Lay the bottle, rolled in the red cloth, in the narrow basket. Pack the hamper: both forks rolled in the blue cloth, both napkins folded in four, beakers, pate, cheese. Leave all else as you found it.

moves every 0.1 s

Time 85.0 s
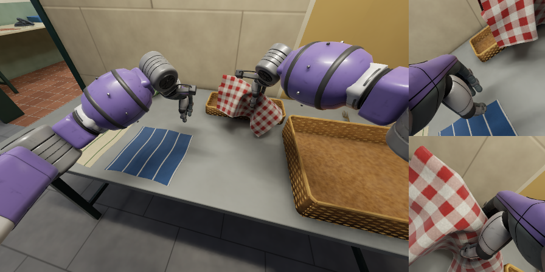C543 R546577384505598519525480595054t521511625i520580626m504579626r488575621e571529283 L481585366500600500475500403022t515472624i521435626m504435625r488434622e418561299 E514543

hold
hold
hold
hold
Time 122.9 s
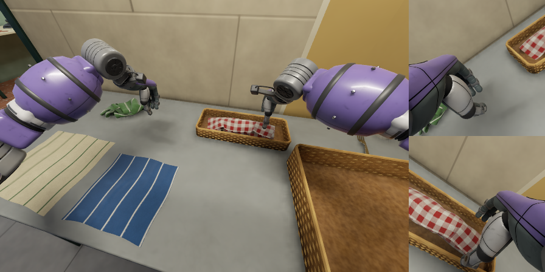C543 R553584363502600506525493597079t515500624i521593625m504594625r488594621e588538274 L451579369500600500475500403022t515472624i521435626m504435625r488434622e400554290 E514543

R519479467496500501500
R520479467
R519480468497499501500e525487477
R519479468496499501500
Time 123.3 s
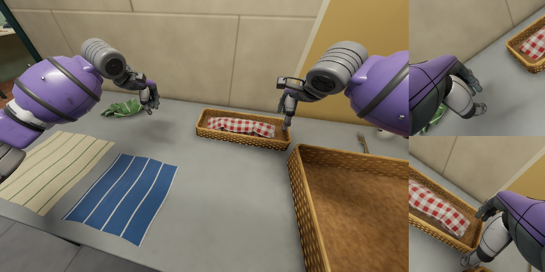C543 R562574349500600503524497597079t515500624i521593625m504594625r488594621e600533264 L451579369500600500475500403022t515472624i521435626m504435625r488434622e400554290 E514543

R517481470496500501500
R511488481
hold
hold
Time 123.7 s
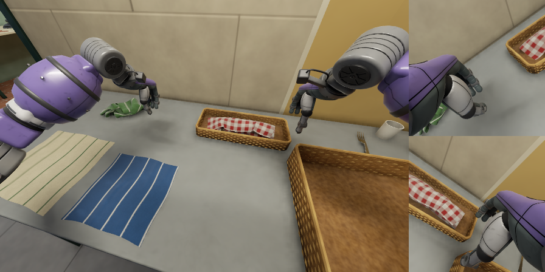C543 R565570342500600500525500597079t515500624i521593625m504594625r488594621e605530257 L451578369500600500475500403022t515472624i521435626m504435625r488434622e400554290 E514543

hold
hold
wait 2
B501498499
B502494497
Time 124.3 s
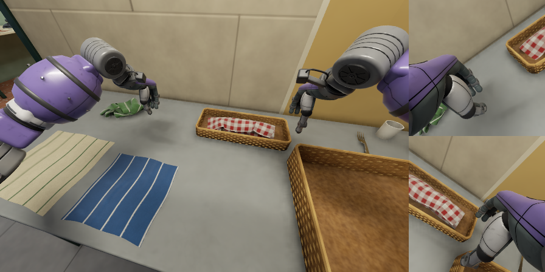C543 R565570342500600500525500597079t515500624i521593625m504594625r488594621e605530258 L451579369500600500475500403022t515472624i521435626m504435625r488434622e400554290 E514543

B503491496
B504489495
B505486494
B506483492
